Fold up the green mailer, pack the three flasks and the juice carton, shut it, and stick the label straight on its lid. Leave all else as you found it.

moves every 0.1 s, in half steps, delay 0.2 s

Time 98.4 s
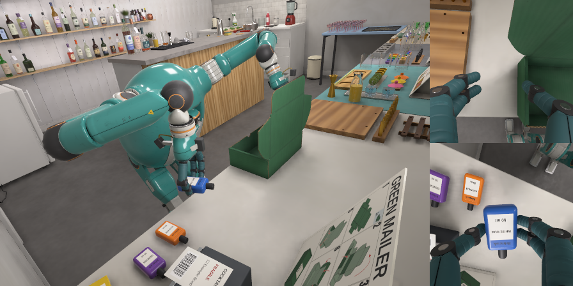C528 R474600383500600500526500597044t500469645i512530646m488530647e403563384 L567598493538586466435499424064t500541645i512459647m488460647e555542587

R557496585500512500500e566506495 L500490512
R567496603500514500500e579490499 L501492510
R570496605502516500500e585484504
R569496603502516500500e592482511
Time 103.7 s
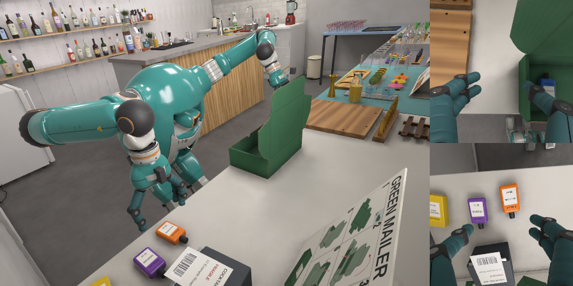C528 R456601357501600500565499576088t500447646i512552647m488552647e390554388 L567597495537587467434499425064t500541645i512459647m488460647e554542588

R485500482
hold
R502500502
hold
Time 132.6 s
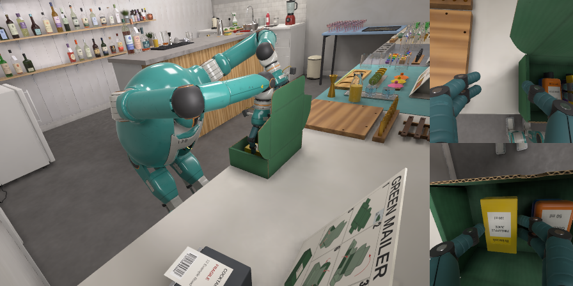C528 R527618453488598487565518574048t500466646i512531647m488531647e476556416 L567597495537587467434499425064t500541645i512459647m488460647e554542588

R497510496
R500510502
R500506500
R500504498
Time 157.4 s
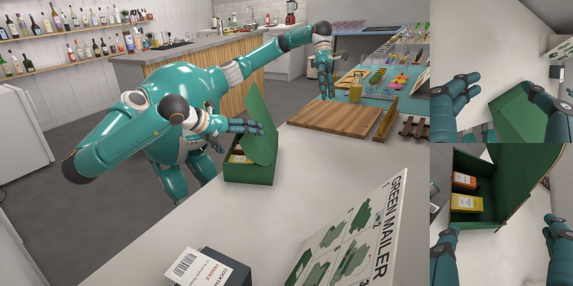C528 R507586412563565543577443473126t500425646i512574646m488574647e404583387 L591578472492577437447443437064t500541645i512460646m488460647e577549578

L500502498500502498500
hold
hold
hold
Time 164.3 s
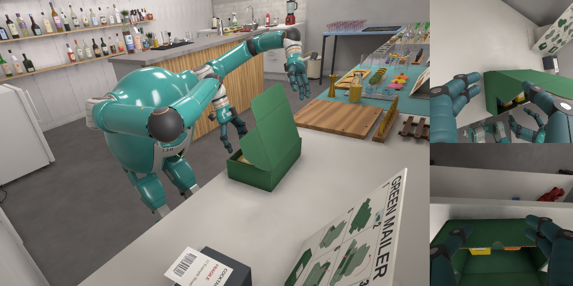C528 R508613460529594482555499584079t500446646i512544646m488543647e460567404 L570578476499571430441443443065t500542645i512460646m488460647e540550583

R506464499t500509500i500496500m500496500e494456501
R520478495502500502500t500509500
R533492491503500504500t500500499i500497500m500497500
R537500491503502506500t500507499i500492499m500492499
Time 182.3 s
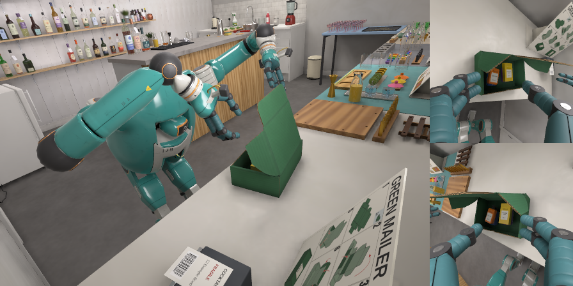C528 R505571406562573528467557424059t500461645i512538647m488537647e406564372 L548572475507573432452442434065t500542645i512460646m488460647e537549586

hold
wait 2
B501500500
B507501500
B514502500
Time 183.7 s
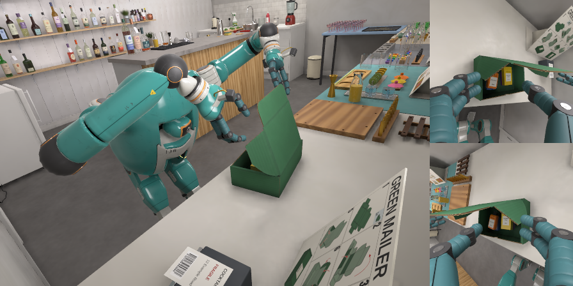C528 R510571403563573528466558426059t500461645i512538647m488537647e410564369 L552571472506573432452442434065t500542645i512460646m488460647e541549583

hold
hold
hold
R517520508t500497500i500503500m500504500 L501520482
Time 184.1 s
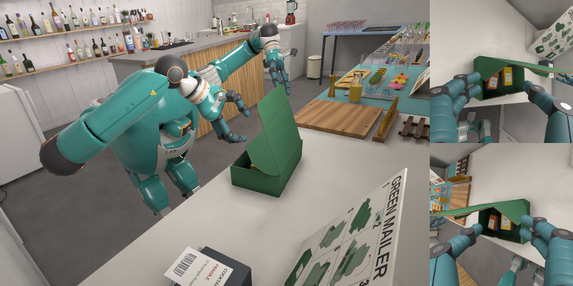C528 R510571403563573528466558426059t500461645i512538647m488537647e410564369 L552571472506573432452442434065t500542645i512460646m488460647e541549582

R532538514 L503538463
R538546515m500503500 L504546455
R538542513502500502500 L506542457
R535524503505500507500 L513524466503500508500
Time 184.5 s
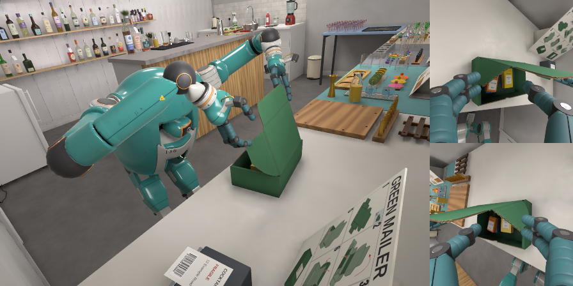C528 R515576404563573528466558426063t500459645i512540647m488540647e413566369 L553577466506573432452443434065t500542645i512460646m488460647e544549580

R533506493508500515500 L521504475509500517500
R531494488515500518500 L525494480509500523500
R526490486521502519500 L524490484504500528500
R515492494532502514500 L513492492488500540500
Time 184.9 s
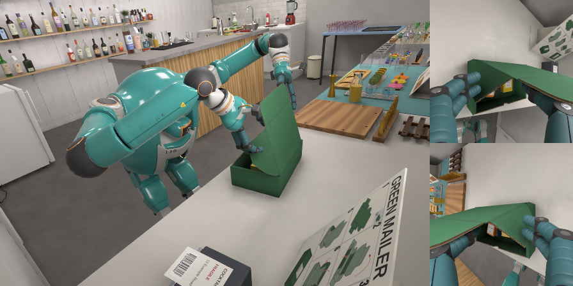C528 R523580404555576534461560430064t500459645i512540647m488540647e425568372 L557581459498576436458441431065t500542645i512460646m488459647e551548569

R507496503541504504500 L504496499471500551500
R501500506544504500500 L503498504461498552500
R501500506544502496500 L501500504457500551500
R501502508537498493500 L501504506454502543500m500501500
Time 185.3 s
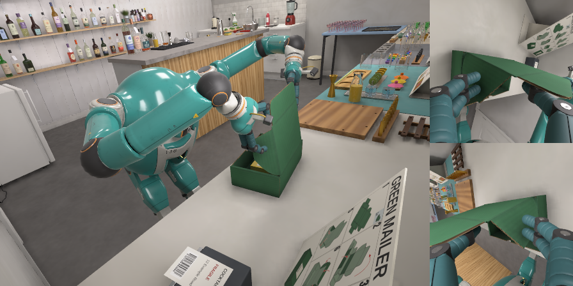C528 R525579404552569551456572447065t500459645i512540647m488541647e428570373 L558580458477563426479422441065t500542645i512460646m488459647e550549571

R499504508529496490500 L503506506453502537500
R499504508527494488500 L501506506453504535500m500502500
R499504510529494488500 L501506506451504535500
R501504508525496490500m500498500 L503504504460502528500
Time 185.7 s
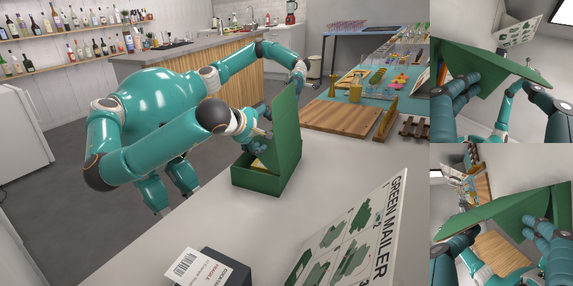C528 R525579406554548569463587469065t500459645i512540647m488542647e426582373 L558580459461519410508403476065t500542645i512460646m488459646e548552576

R501502504 L504498501478500513500
L500496500
hold
hold
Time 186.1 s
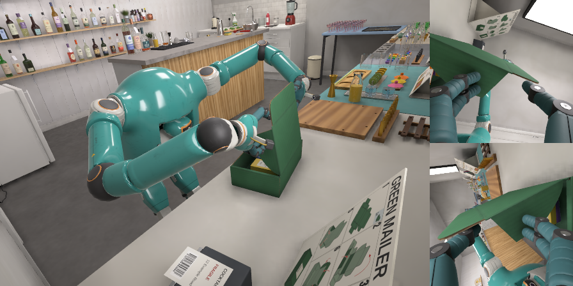C528 R525579407554537575467592478065t500459645i512541647m488541647e426588374 L559580460459497409520402494065t500542645i512460646m488459646e550554574

hold
R495504505499500494500m500498499 L503506493512506527500
R489506508497500490500 L508512489524510551500
R489506508495500491500 L508512487529508548500
R491504505495500493500m500499500 L504506487533504532500
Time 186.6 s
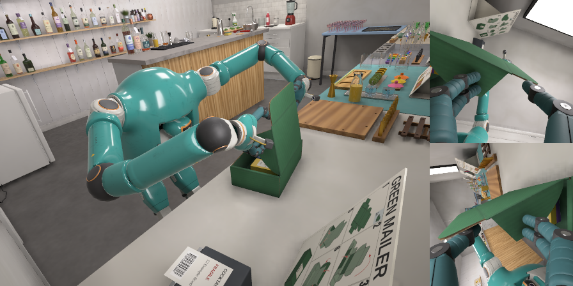C528 R524579408555537575469592477065t500459645i512541647m488541647e425588373 L559581459458497410528404490065t500542645i512460646m488460646e551554573

R495502505 L496500486541500502500i500499501m500501501
R498500502500498498500 L490494485547498473500
R496502503497494494500m500500501 L486494488537498460500
R491506505495490491500i500499500 L481498495522502456500
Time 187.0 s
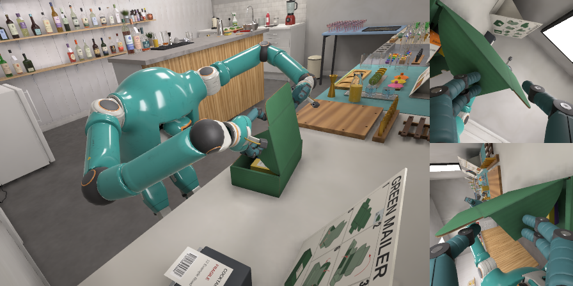C528 R523580409557537574473593474065t500459645i512541647m488540646e422590373 L559583457455516412545419462065t500542645i512459647m488460647e551553571

R481514511487482482500 L471506508498510456500
R470522518480474473500 L458516518475518455500
R461532526475480463500i500499500 L453528525467514452500
R456542529471490456500i500498500 L454536529469508452500m500500499
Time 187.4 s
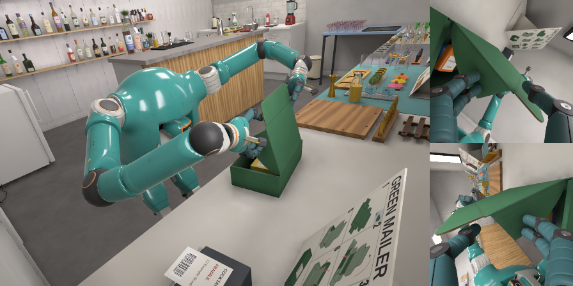C528 R520582410554536576483593467065t500459645i512541647m488540647e421592373 L555583456460538416520414452065t500542645i512459647m488460647e549552573

R457548526464484461500m500501500 L459540526476514461500m500499499
R467546521458472472500i500498500 L468540519486522472500
R483530510469478484500 L483526510494518485500
R495512505 L494510503t500499500
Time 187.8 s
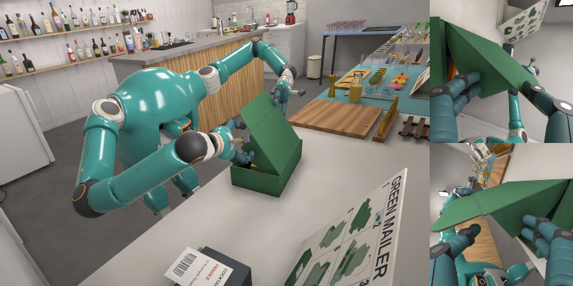C528 R510591416554541574518580443065t500459645i512541647m488540647e411600373 L544591462462533413481406473065t500542645i512459647m488460646e544551580

Ri500498500 L498502500500502498500
hold
Lt500498500i500501499
R500500500498500500500
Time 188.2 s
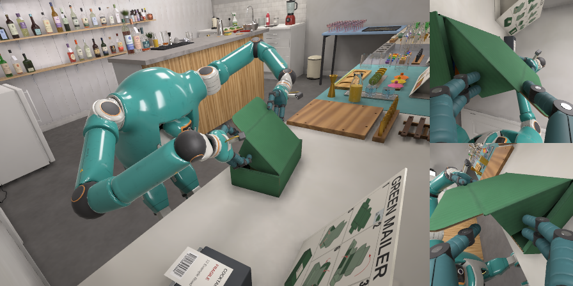C528 R508594417551545573526573437065t500459645i512541646m488540647e411601373 L543593463459533415475406475066t500543645i512459647m488460646e544551580

R497494496485514496500 L502504502511500494500
R497486490472528488500 L507506503523500489500
R501478490459514480500i500499500 L505506503517498491500t500498500
R507476493448492473500i500501500 L502504502
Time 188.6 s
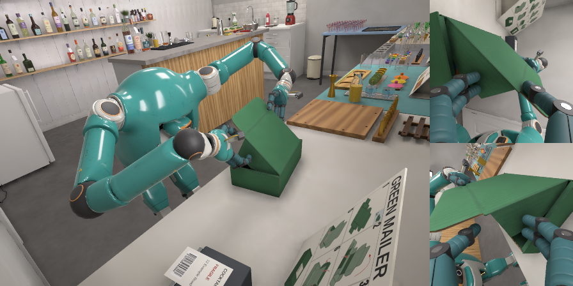C528 R508594416555548569524570432065t500459645i512540646m488540647e409599373 L543594464460537416473408472066t500542645i512459646m488459646e544551580

R514474496443482472500 Lt500497500
R514474496443482472500
R512476496450480473500 Li500500501
R510482497462476473500
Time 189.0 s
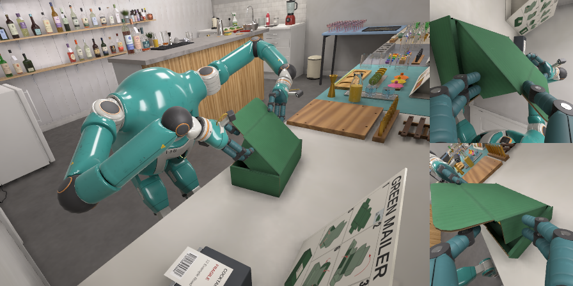C528 R510589414565558549534535413064t500459645i512540646m488541647e408592370 L544595464462545419470411465066t500543645i512460646m488459646e544550580

R512496500494468475500 Lt500497500
R516508502527460478500
R519514503544456480500
R517514506546456481500
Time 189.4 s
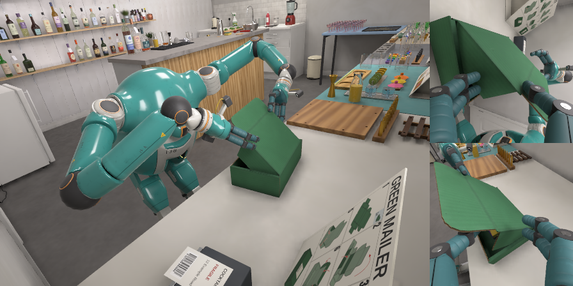C528 R512585414569555547554504416064t500459645i512540646m488541647e410592371 L544594464462545419470411465065t500542646i512459647m488459646e544550580

R517516504548464493500
R515518504548474507500 Lt500497500
R510512503530486510500
R504504501511494505500 L500500500
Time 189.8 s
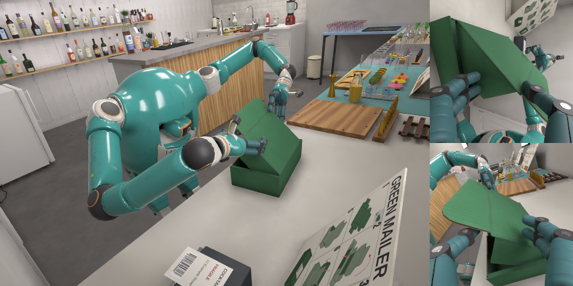C528 R516588415553525581579522442064t500459645i512540646m488541647e419608378 L544594464462545419470411465065t500542646i512459647m488459646e544550580

hold
hold
R496498501t500497500i500504500m500503500 L524472511508492503500t500501500i500497500m500497501
R492498503t500488500i500512500m500511500 L547442519517484506500t500507500i500493500m500493501
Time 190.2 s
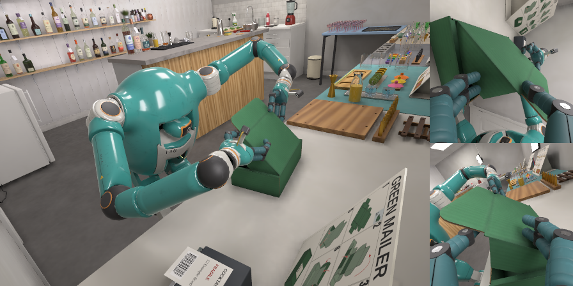C528 R517589416546515588581533452065t500459645i512540646m488541647e424610381 L544594464462545419470411465064t500541646i512460647m488459646e544550580

R489498506t500483500i500520500m500520499 L544430514526474510500t500508500i500493500m500493500
R491498505t500476500i500520500m500526498 L531430502533466516500
R494498503t500479501i500520501m500530497 L523432493537462517500t500503500
R494498503t500484500m500523497 L520436485539460517500
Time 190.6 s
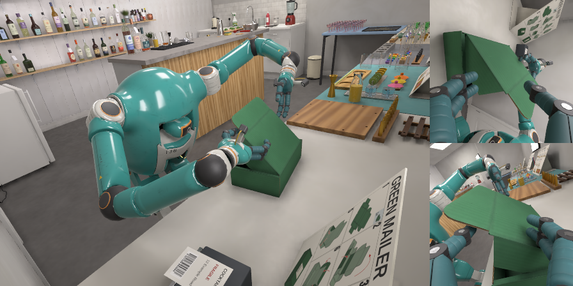C528 R516588416546516587581533452085t500448646i512551647m488551647e422610380 L551584467469552421479415452075t500546646i512454647m488454647e542548582

R494498503t500493500i500509500m500516496 L513442476541458518500
R496498503t500496499i500504499m500507497 L499452464543454520500e560508409
R496498503t500499499m500503498 L487464451546450522500e560496380
R494498503 L480470442548450521500e549482362
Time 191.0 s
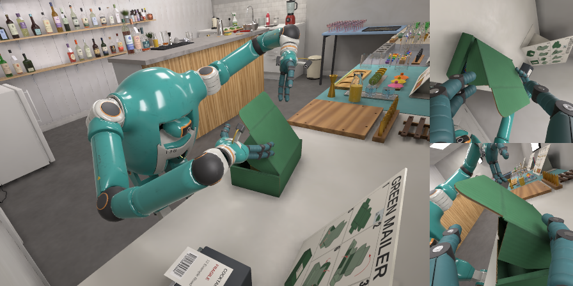C528 R514588417546516587581533451126t500426646i512572647m488584643e421611380 L556571464483571432507432427079t500549646i512452647m488452647e548549573

R494498503m500499500 L475474439547450519500
R494498503 L468482432547452519500
R495498505m500500499 L463492423545454520500
R495498505m500501498 L455508413539458517500
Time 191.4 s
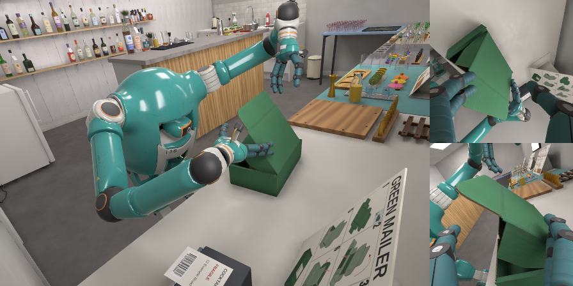C528 R513587418546516587581533451126t500425645i512574647m488582644e420611380 L551563451491591459550469419079t500549646i512452647m488452647e559544536

R494498503m500502497 L450520408535464515500
R494498503m500502496 L448526406532468514500
R496498503m500500497 L447528411528470512500
R494498503m500496499 L446530423526472510500
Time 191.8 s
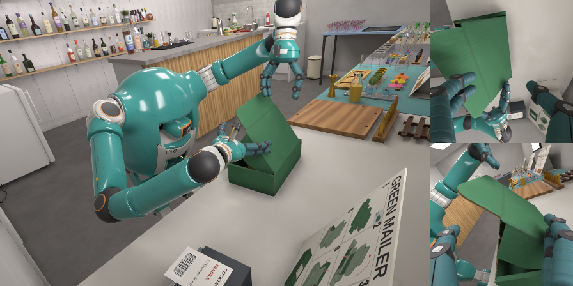C528 R512587419546516587581533451126t500425645i512574647m488580645e419611380 L542565432487598485575500434079t500549646i512452647m488452647e553539504

R495498505m500494501 L446530447520478509500
R495498505m500493502 L450532487509488505500
R497498505m500494503 L460528514502496502500
Rm500496503 L478514515
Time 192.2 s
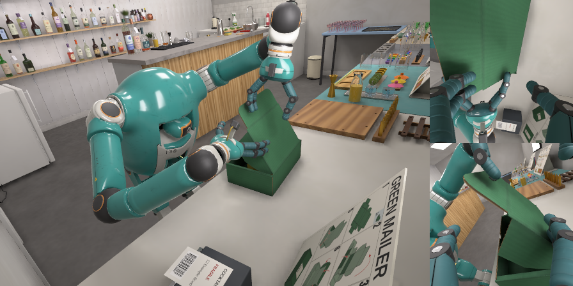C528 R511587419546516587581533452126t500425645i512574647m488578643e418611380 L531571418481598499585516449079t500549646i512452647m488452647e545540489

Rm500499502
L498502500i500498500
Rm500501501 Li500497500
R495498491
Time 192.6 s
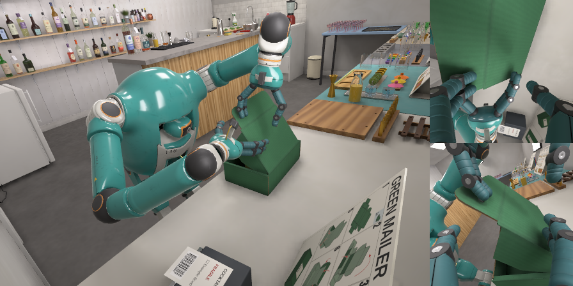C528 R510586420546516587581533452126t500425645i512574647m488573646e418612380 L526575420481598499586517451079t500549646i512454647m488452647e547541490

R476496463
R467508440496498499500
R487544441489494492500 Li500497499
R513580452482490486500
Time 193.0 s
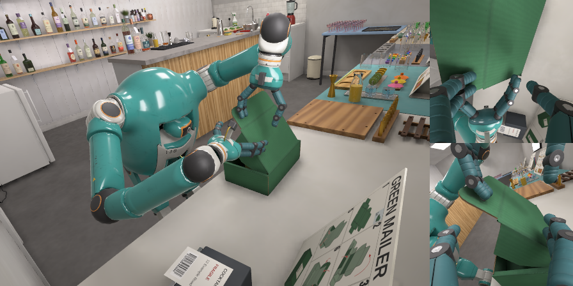C528 R508586416546516587581533451126t500425645i512574647m488575646e416611379 L526575420480598499585517451079t500549646i512453647m488452647e547541490

R529598462477486483500e534502511
R533594475478486485500 Li500497500
R533566507484492490500
R531540534491504495500
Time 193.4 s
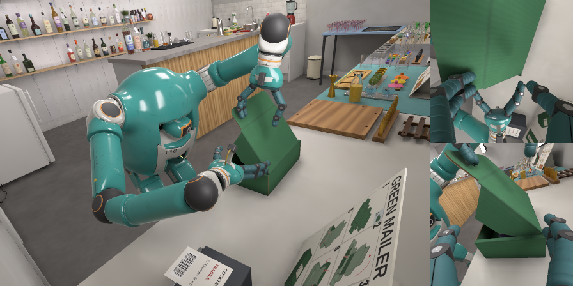C528 R510604404541523588588517455126t500425645i512574647m488574647e422611381 L526575420480598499585517451080t500549646i512452646m488452647e547541490

R524520543496524499500
R513510536498538500500
R505508521500532500500
R502510512502518500500
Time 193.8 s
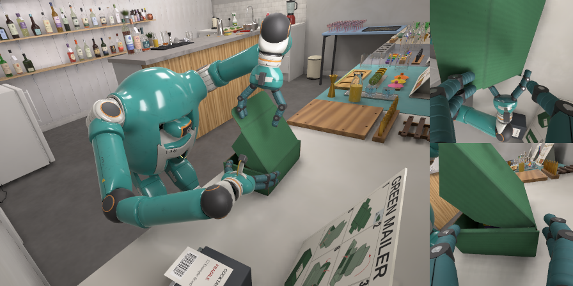C528 R516612409546527584586511450126t500425645i512574647m488574647e421616383 L526575420480598499585517451080t500549646i512451646m488452647e547541490

R501508504 Li500498501
R500504500500502500500
hold
L500500500i500499500
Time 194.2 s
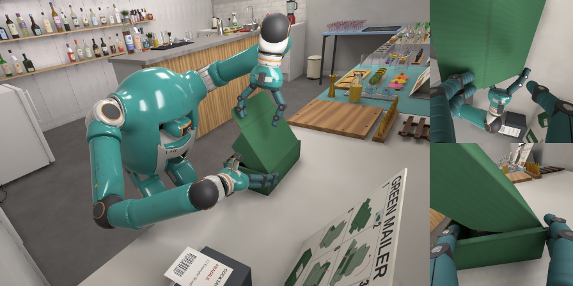C528 R517614412559527576576512437126t500425645i512574647m488574647e413621384 L526575420480598499585517451080t500549646i512451646m488452647e547541490

Rt500500501
R500506500
R500508500 L496500503500504500500
Rt500502501 L484500512500512500500
L471504520500518500500i500499500
Rt500503501 L467508525500516498500i500499500
